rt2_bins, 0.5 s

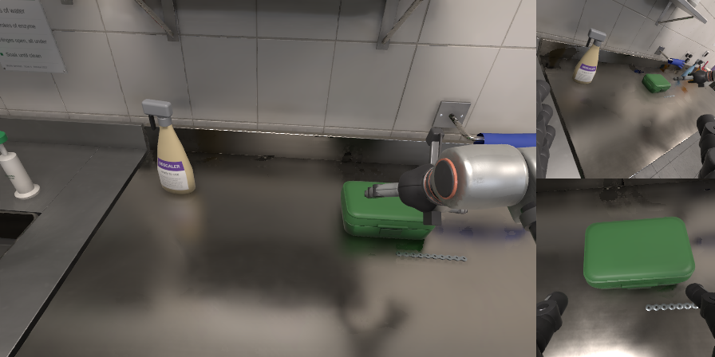R 346 -715 188, 62 -28 -73, -40 -92 1, 108, tips 0 -63 145, 23 103 129, 0 63 147, -23 102 129. L 435 107 363, 37 -90 -23, -80 -43 41, 126, tips 0 76 145, 23 -74 147, 0 -74 147, -23 -74 147. Base. Camera -6 -309 602, 73 -27 -63, -33 -94 1

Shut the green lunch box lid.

0 126 129 129 128 128 128 33 128 128 128 128 128 128 128 128 128 128 128 128 128 128 128 128 128 128 0 128 128 128 128 128 128 128 128 128 128 128 128 128 128 128
